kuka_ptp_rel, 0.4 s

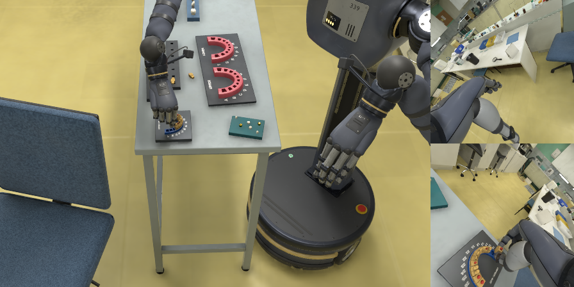R joints 78 54 -99 85 116 -40 -52, 564 -234 64, 2 4 -100, 42 91 4, 3, tips 15 33 124, 16 59 126, 7 44 69, -10 42 61, -21 40 55. L joints 60 48 -24 112 56 -108 34, 533 298 334, 0 0 -100, -100 0 0, 96, tips 15 12 123, 21 -106 124, 4 -106 125, -13 -107 122, -28 -104 102. Torso joints 746. Base. Camera 1223 611 1178, -47 -46 -75, -73 69 3

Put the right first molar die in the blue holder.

R: PTP_REL {A1 -2.90, A2 0.28, A3 1.98, A4 -1.28, A5 2.93, A6 0.97, A7 -3.64}
R: GRIP(0.0)
L: PTP_REL {A1 -0.01, A2 0.02, A3 0.03, A4 0.07, A5 0.02, A6 -0.03, A7 0.03}
